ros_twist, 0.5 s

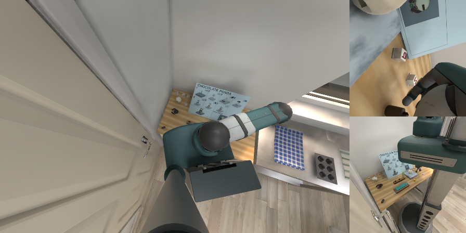R 104 -360 33, -42 -46 -78, 77 -63 -4, 14, tips 15 27 124, 15 68 125, 6 44 74. Base. Camera -5 163 1027, 36 -6 -93, -17 -98 0

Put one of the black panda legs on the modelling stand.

twist: {linear: {x: -0.005, y: -0.006, z: -0.029}, angular: {x: -0.02, y: 0.01, z: 0.00}}
gripper: {position: 0.014}
thumb: {thumb_x: 0.000, thumb_y: 0.000, thumb_z: 0.000}
index: {index_x: 0.000, index_y: 0.000, index_z: 0.000}
middle: {middle_x: 0.000, middle_y: 0.000, middle_z: 0.000}
cmd_vel: {linear: {x: 0.000, y: 0.000}, angular: {z: 0.000}}
